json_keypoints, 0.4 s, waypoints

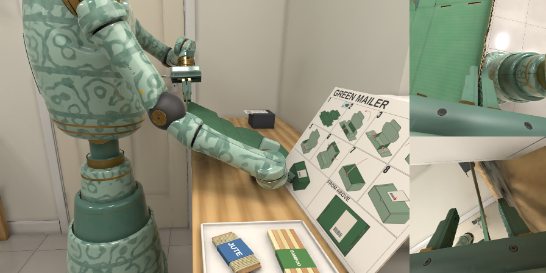R 505 -177 60, 27 96 -12, -35 -2 -93, 60. L 299 32 202, -4 -55 -84, -99 13 -3, 3. Base. Camera 188 -922 346, 17 94 -29, 98 -18 0
{"right": {"points": [473.4, -291.9, 74.5, 519.7, -176.4, 97.0, 491.3, -178.2, 22.2]}, "left": {"points": [304.3, 97.5, 302.8, 287.9, 33.3, 202.1, 310.6, 30.3, 202.9]}, "base": [0.0, 0.0, 0.000]}

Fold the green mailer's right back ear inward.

{"right": {"points": [474.2, -284.1, 71.6, 521.0, -168.9, 95.0, 492.5, -170.0, 20.2]}, "left": {"points": [304.2, 96.6, 302.8, 289.5, 31.2, 202.8, 309.3, 28.7, 203.5]}}
